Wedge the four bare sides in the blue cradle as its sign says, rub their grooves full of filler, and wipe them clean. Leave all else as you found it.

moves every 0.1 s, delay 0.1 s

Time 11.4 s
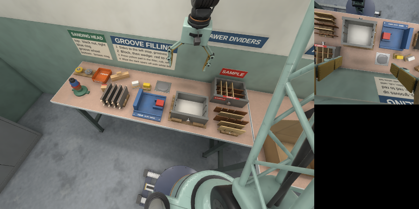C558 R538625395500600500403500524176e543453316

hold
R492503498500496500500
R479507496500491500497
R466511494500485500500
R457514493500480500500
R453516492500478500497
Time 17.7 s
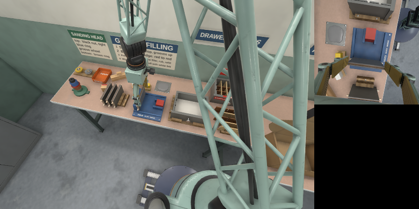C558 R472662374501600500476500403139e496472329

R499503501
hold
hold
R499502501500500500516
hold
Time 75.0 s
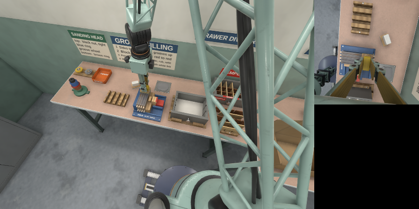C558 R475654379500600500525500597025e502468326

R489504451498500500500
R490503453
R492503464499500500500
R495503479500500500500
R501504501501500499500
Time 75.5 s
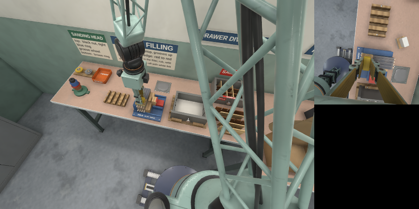C558 R470654360500600501525499597025e497463317

R505505519501500499500
R509506536501500499500
R512505545
R513504548
R512503546502500499500
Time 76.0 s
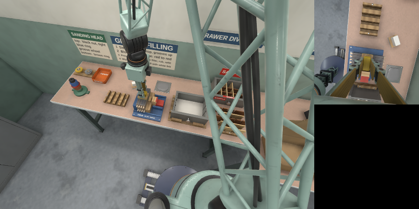C558 R475654377500600500524500597025e502467325

R509503536501500499500
R505503521500500499500
R500504499499500499500
R496505480499500500500
R492506464
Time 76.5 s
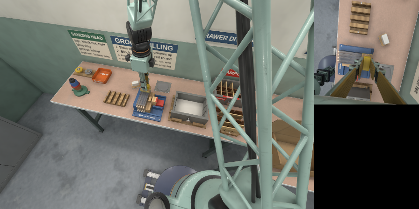C558 R476654383500600499525501597025e503469329

R489505454
R488504451
R490503453
R492503464499500500500
R495503477500500500500
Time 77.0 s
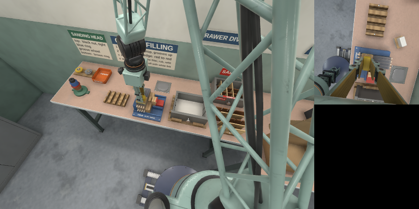C558 R471654362500600500524500597025e498464319

R498503490
hold
hold
R505504519501500499500
R508505532502500499500
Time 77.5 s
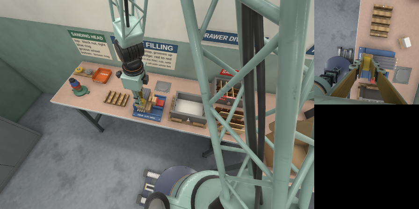C558 R471654361500600501524499597025e497463318

R504504513499500500500
R496503483498500500500
R494504475501500500500
R497504487501500500500
R504504513501500499500
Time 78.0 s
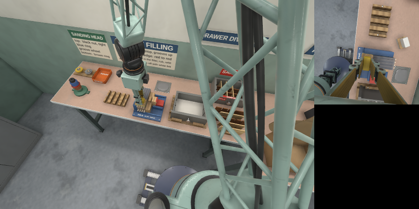C558 R470654359500600501525499597025e497463316

R508505529501500499500
R504504511499500500500
R496503483498500500500
R494503475
R497504486501500500500
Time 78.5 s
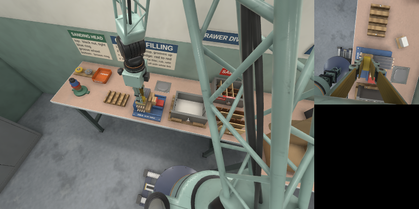C558 R471654360500600500524500597025e497463317

R502504505501500499500
R505505520502500499500
R509506535
R512505545
R512504549501500499500
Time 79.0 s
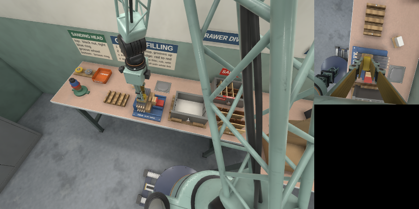C558 R473654369500600501525499597025e499464320

R512503546
R509503535501500499500
R506503521500500499500
R500504500499500499500
R496505481499500500500
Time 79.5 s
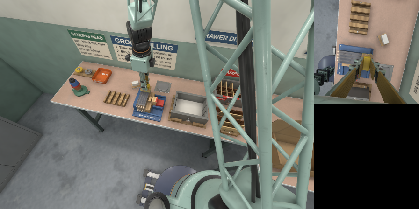C558 R477654386500600499524501597025e504470330

R492506464499500500500
R489505454
R488504451
R490503453
R493503464499500500500
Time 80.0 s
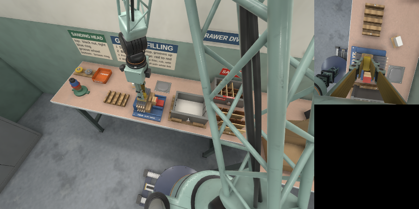C558 R472654364500600500524500597025e498464319

R496503480500500500500
R502504510501500499500
R507505528501500499500
R503505511499500500500
R496503483498500500500
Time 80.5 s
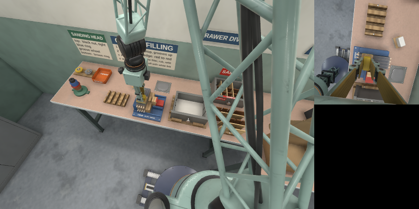C558 R472654365500600500524500597025e498464319

R494503474500500500500
R497503486501500500500
R502504504501500499500
R506505520501500499500
R509506536501500499500
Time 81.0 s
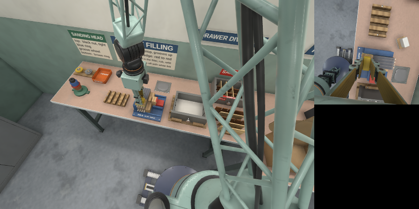C558 R471654362500600501524499597025e498463318

R511505546
R512504549
R513503546
R510503535501500499500
R506503522500500499500
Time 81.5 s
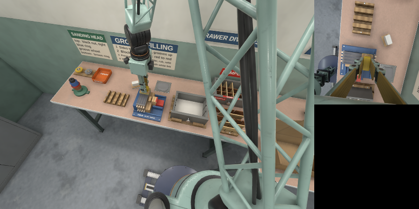C558 R477654384500600500524500597025e503468328

R503503511
hold
hold
hold
R497504489498501500500
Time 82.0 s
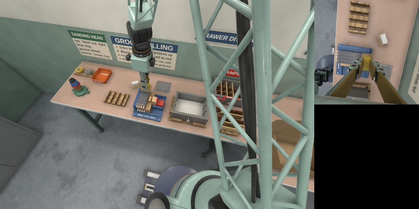C558 R478654388500600500524500597025e504470331

R494505477497501499500
R491506462
R489505453
R489504451498500500500
R490503454
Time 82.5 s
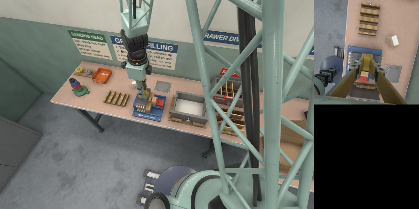C558 R473654369500600500525500597025e500465321

R492503464499499500500
R496503481500499499500
R503504509501500499500
R507505527501500499500
R503505512499501500500
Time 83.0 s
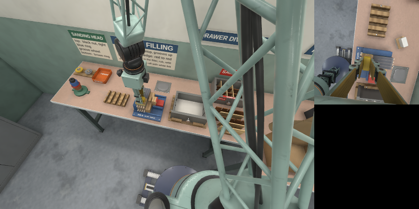C558 R472654365500600501524499597025e498464319

R496504482497501500500
R495503474500500500500
R496503484501499499500
R498503493
hold
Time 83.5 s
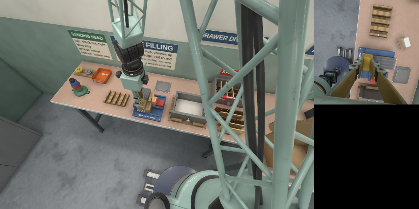C558 R470654358500600501524499597025e497463316

R501503499
hold
R501502500
R502495502500500500500
R504488508
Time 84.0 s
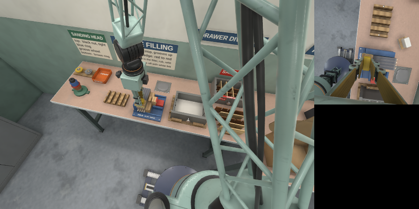C558 R470654358500600500524500597025e498462315

R508486521
R512491535
R515497543
R517499544
R517500545
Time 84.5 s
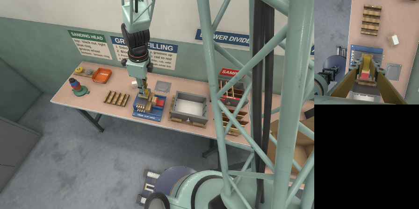C558 R476649374500600498524502597025e504463320

R517500545
R517501544
R516500543
R513500534
R509501525
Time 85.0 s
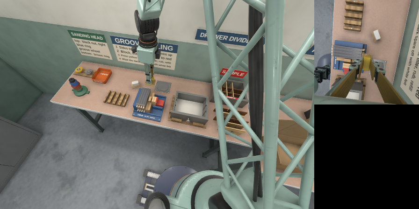C558 R486649399499600498524502597025e511470334

R505500513
hold
hold
R500500500501500500500
hold
